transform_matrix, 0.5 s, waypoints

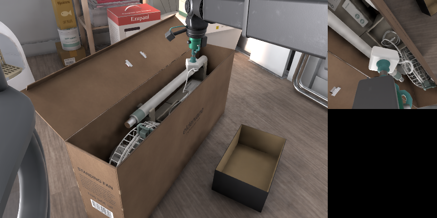R 757 501 442, 4 3 -100, -65 -76 -5, 0. Camera -74 332 839, 77 26 -59, 32 -95 0
matrix: 0.757 -0.652 0.042 0.757 -0.653 -0.757 0.029 0.501 0.013 -0.050 -0.999 0.442; gripper: 0.000

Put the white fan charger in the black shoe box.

matrix: 0.440 -0.832 0.337 0.760 -0.898 -0.409 0.163 0.344 0.002 -0.374 -0.927 0.416
